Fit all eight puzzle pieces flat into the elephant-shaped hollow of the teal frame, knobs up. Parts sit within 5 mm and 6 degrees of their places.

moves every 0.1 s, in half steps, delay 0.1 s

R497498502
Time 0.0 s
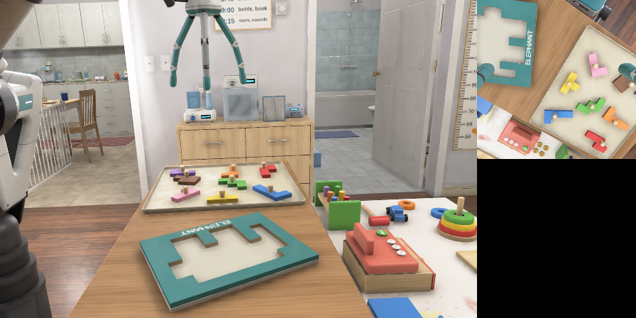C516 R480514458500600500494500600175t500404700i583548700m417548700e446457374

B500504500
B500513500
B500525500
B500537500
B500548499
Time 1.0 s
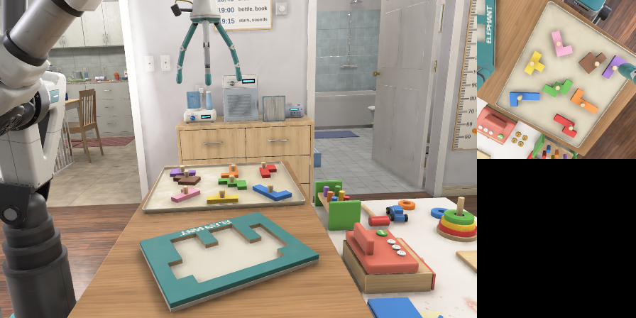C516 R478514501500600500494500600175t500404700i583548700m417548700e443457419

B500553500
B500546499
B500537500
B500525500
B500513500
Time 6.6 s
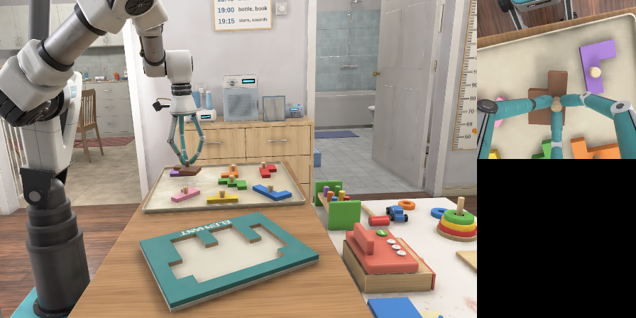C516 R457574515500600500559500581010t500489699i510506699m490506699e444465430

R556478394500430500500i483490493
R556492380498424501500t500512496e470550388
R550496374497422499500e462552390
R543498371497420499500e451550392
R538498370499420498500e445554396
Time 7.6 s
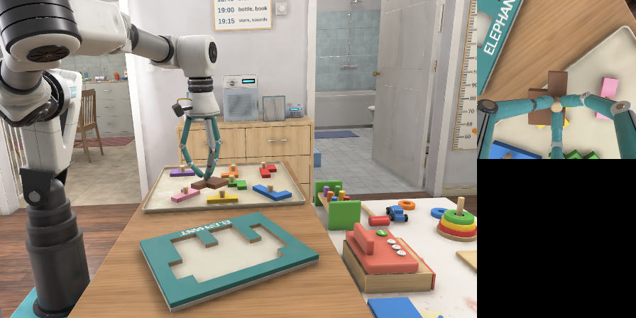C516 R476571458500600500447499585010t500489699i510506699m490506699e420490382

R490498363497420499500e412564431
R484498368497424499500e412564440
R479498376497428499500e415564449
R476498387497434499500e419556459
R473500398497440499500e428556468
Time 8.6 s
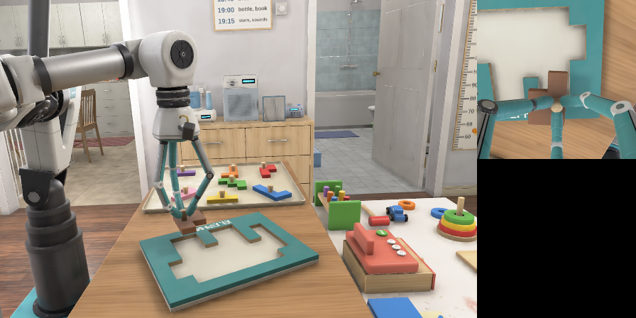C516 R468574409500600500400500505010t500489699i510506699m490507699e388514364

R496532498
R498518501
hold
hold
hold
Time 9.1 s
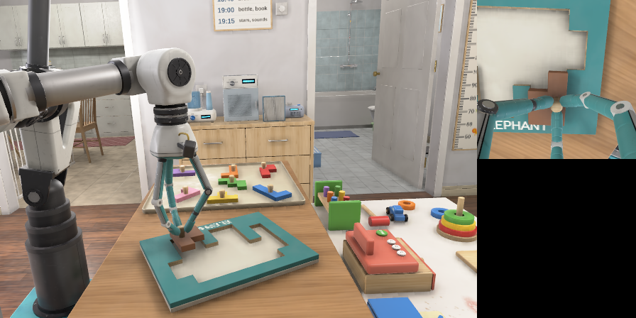C516 R468579408500600499400500503010t500489699i510506699m490506699e387515364

R498500501503500501500
R501502497508498502500
R501506495511498503500
R501508497
R498510501
R497510502
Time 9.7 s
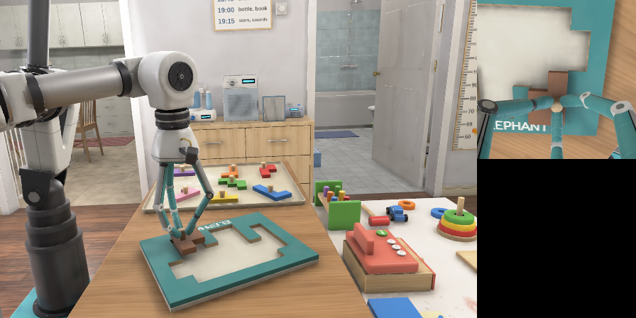C516 R468581407499600504400498502010t500489699i510506699m490506699e386516364

R497510502
R498510504
R498508504i484489493m517489492
R498504504
hold
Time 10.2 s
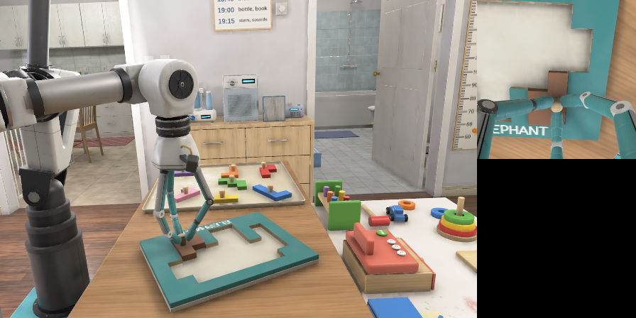C516 R468584407499600504400498502010t500489699i510505699m490506699e386517364

hold
Rt500510497i486492494m514491494
Rt500504499i495497498m505497498
Rt500499500i501500500m499500500
Rt500499500i501501500m499501500
Rt500498500i501501500m499501500
Rt500498500i502501500m498501500
Rt500495500i505502500m496502500
Rt500494500i505503500m495503500
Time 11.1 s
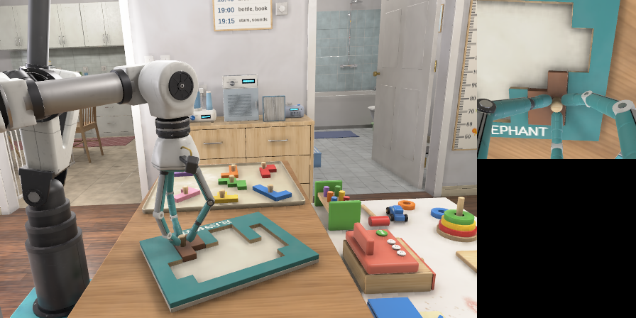C516 R468584407499600504400499502018t500485699i514507699m487508699e386517364

Rm496502500
hold
R498496501i501501500m499500500
R497482502
R498466504
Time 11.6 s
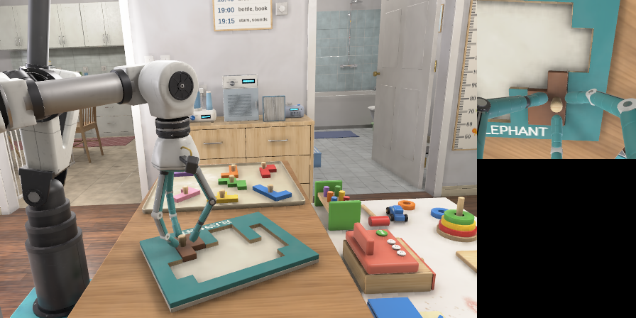C516 R468583407499600504400499502027t500480699i518510699m483510699e386517364

R502452520
R507446540500502500500
R514454568500504500500
R519466593498506501500e560446521
R524480618498506501500e580434530
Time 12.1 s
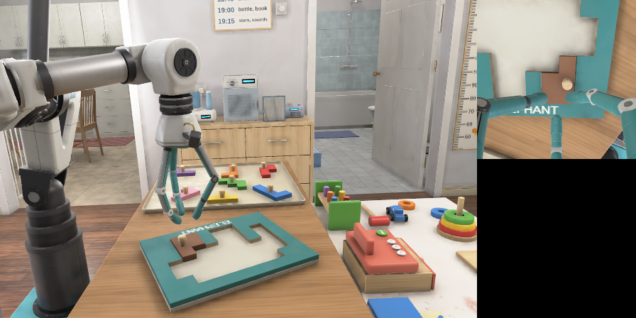C516 R470574418499600504400499504027t500480699i518510699m483510699e394510366

R529490634497508499500e593432541
R530496644499508498500e603434554
R531498646499508498500e607438565
R530496649500508500500e605440574
R529498647500510500500e603448583
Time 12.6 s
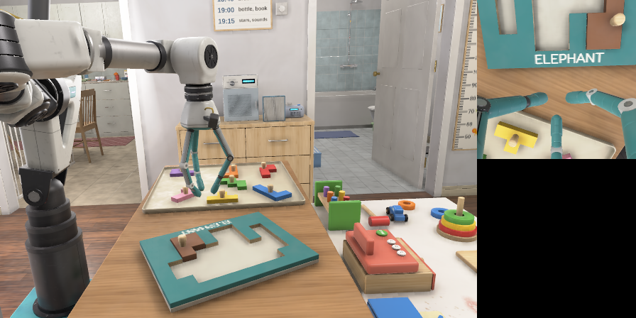C516 R477573446499600502400499509027t500480699i518510699m483510699e413496376

R532498648499510498500e600452593
R531498646501508497500e593462597
R528496641501508497500e587470602
R527496635501508497500e576478599
R524502622500506500500e569486599
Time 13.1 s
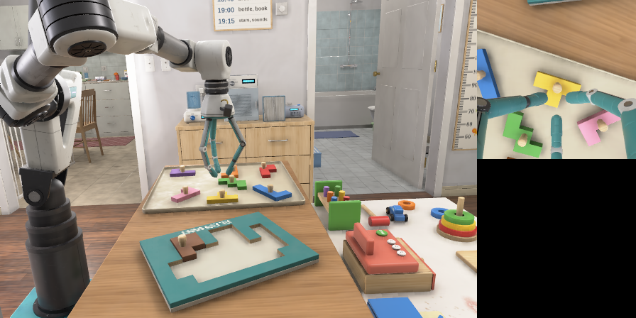C516 R485573482500600500401500517027t500480699i518510699m483510699e440483404

R523506612500506500500e557492592
R520516595499506498500e548502579
R515526579
R510538554
R505546532502502499500
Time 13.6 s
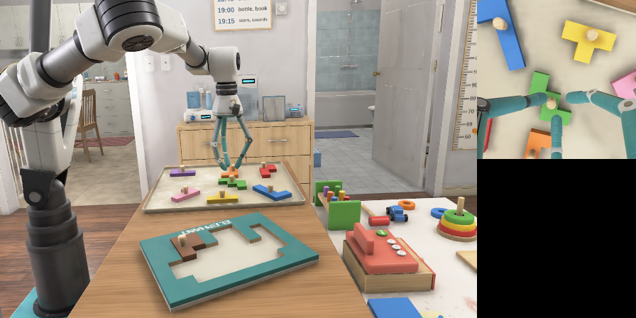C516 R490578502500600499402500520027t500480699i518510699m483510699e451483422

R501544513e514522513
R499538505
R497522502
R497512502
hold
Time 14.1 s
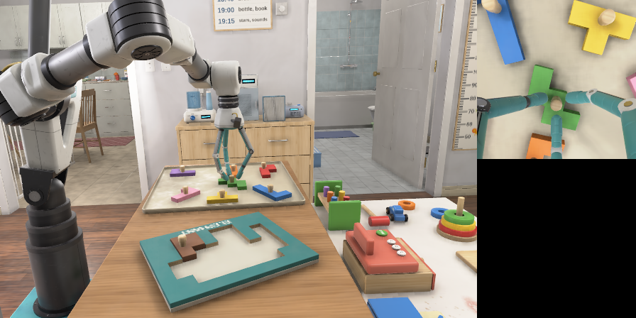C516 R490586504500600500402500521027t500480699i518510699m483510699e453486424

hold
hold
Rt500504500i496498500m504497500
hold
Rt500504500i496498500m504498500
Rt500504500i496498500m504498500
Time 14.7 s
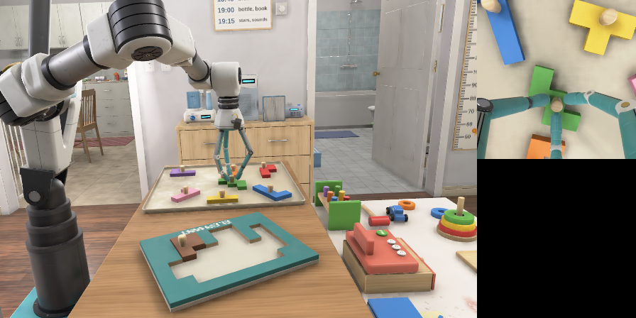C516 R490586504500600500402500521019t500484699i514508699m486507699e453486424

Rt500504500i496498500m504498500
Rt500504500i496498500m504498500
Rt500500501i500499500m504497500
Rt500504499i494496498m506497498
Rt500509497i488493495m512493495
Rt500510496i487493495
R498490501
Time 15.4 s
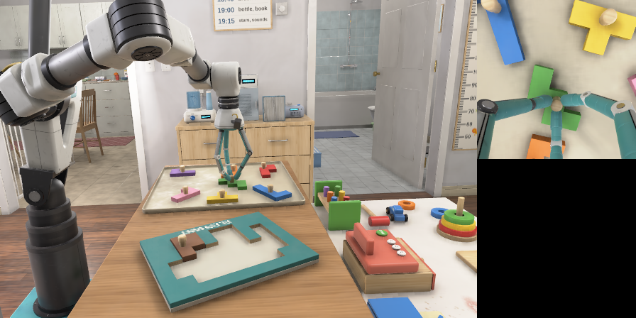C516 R490586504500600500402500521011t500488699i511506699m491505699e453486424

R498474501
R498456497500504500500i487493495m511494495
R496440489500510500500
R494434469500522500500t500509497m512493495e473472469
R491440440500540500500i487492495e461468453
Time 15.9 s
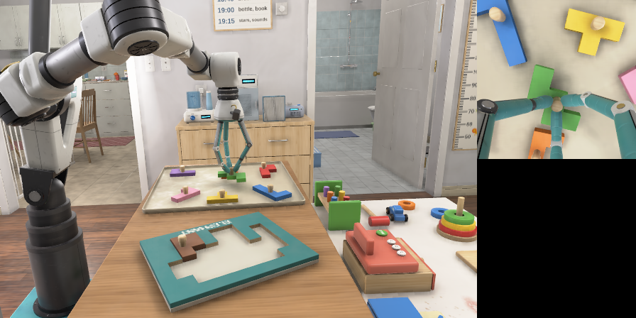C516 R490576501500600500404500527010t500488699i511507699m491505699e450482421

R487456413500560500500i486492494m513493494e450478429
R484474389500576500500i486491494e441488414
R483488374500586500500t500510496e433500404
R483496367498592501500i485491494m514492494e428508403
R482498365498594501500e426516408
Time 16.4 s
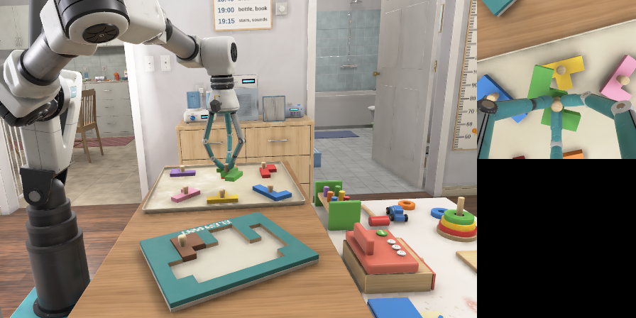C516 R487571476501600501435500576010t500489698i511506699m491505699e436479401

R483498367498594501500t500511496i484491493m515492494e425522414
R481496368498592501500t500512496i483490493m516491493
R481498368498592501500e422558413
R483498367498592501500e421564419
R483498367498592501500e419574424
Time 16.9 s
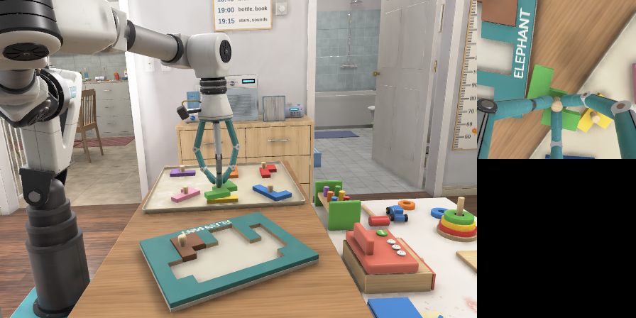C516 R483571445500600501504499600010t500489698i511506699m491505699e417489381

R483496367498592501500e422570437
R481498368498594501500e422568445
R482498369498592501500e427556457
R484496376498588501500
R484498384498580501500
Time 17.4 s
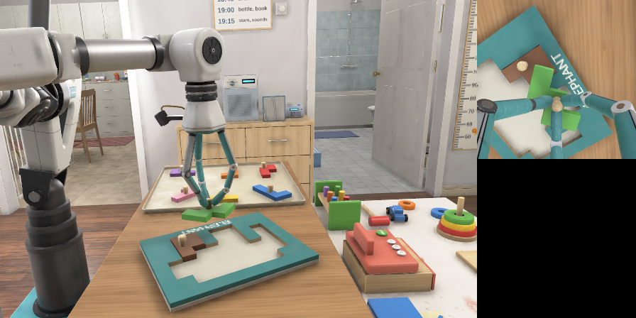C516 R480571414500600501569499572010t500489698i511506699m491505699e399503369

R485498393497574499500
R486502404497566499500
R489506416498558501500
R491514432498548501500
R494526453498534501500
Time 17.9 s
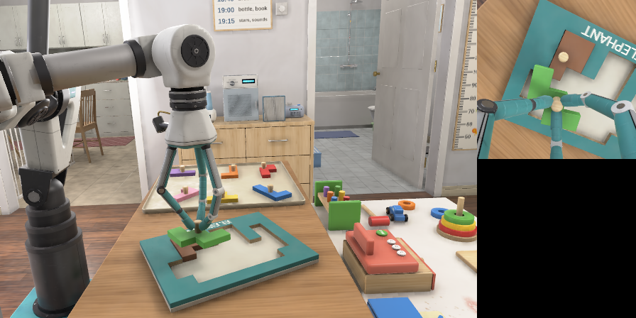C516 R477572393500600501596500529010t500489698i511506699m491505699e390512365

R494534473497520499500
R497536490
R496528498
R498514501
hold
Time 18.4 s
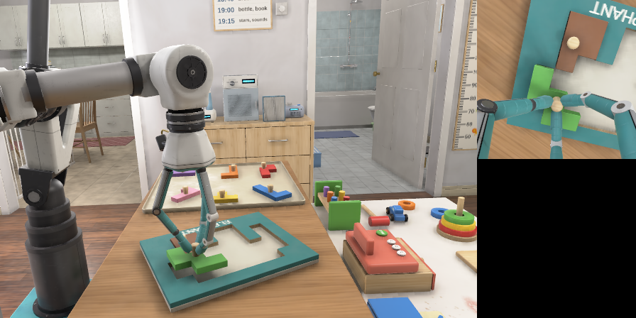C516 R477580389500600500598500520010t500489698i511506699m491505699e388514364

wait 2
R499498503
R498502501501500497500
R500504500502500496500
R498508501
R499508503
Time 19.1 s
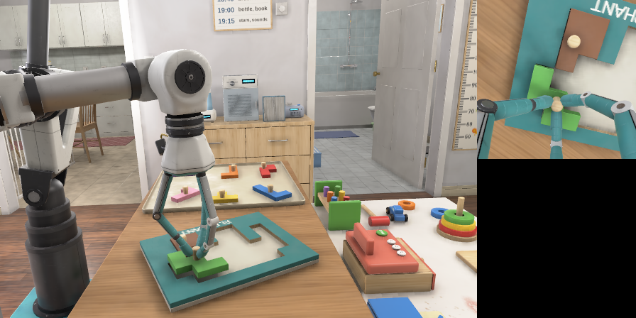C516 R477581388502600501598498520010t500489698i511506699m491505699e387515364

R499510503
R498510501
R496510500
R496510500
hold
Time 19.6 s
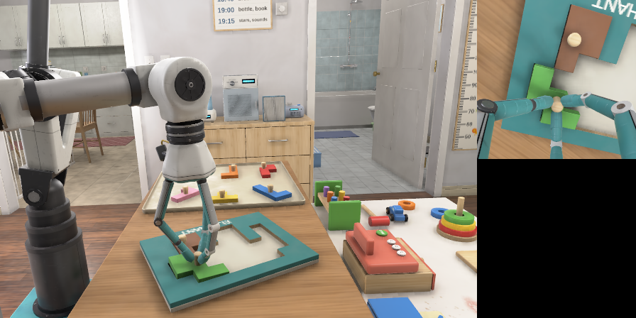C516 R477584388502600501598498520010t500489698i510507699m491505699e387516364

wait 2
Rt500509497i485491494m514493495
Rt500504499i494496498m506497498
Rt500499500i501500500m499500500
Rt500499500i501501500m499501500
Rt500499500i501501500m499501500
R497498502t500498500i502501500m498501500
Rt500496500i504502500m496502500
Rt500494500i505502500m494503500
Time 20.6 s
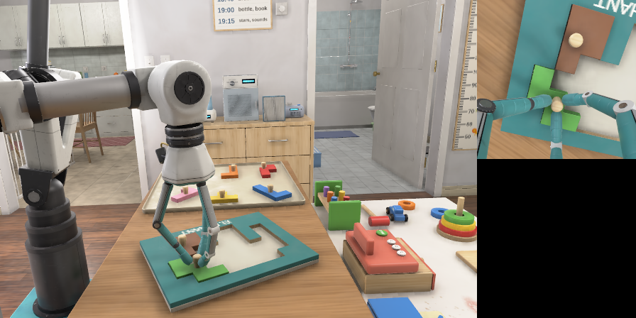C516 R477584388502600501598498520016t500486699i513508699m488507699e387516364

Rm495503500
Ri502501500
R498496501t500499501
R498484501
R499468503
R503452517500504500500
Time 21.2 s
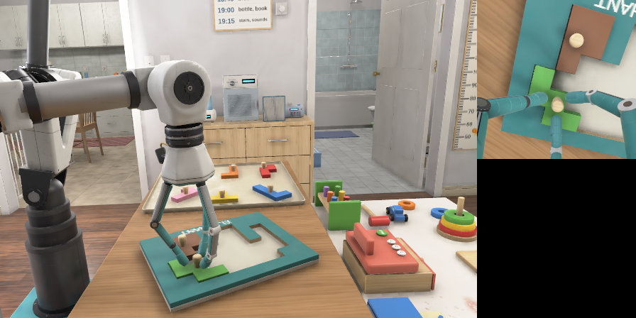C516 R477583388502600501598498520028t500480700i518510699m482510699e386516364

R507446535500508500500
R514452564500514500500
R520462587500520500500
R526478614500526500500
R532488632501530502500e579440533
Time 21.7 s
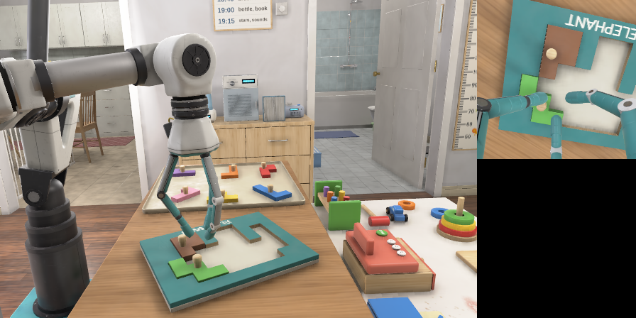C516 R480574398502600501599498512028t500480700i518510699m482510699e392511365

R533494642501532502500
R535496646500534500500
R534498647502534499500
R535498646502534499500e593448564
R534498644502534499500e594448575
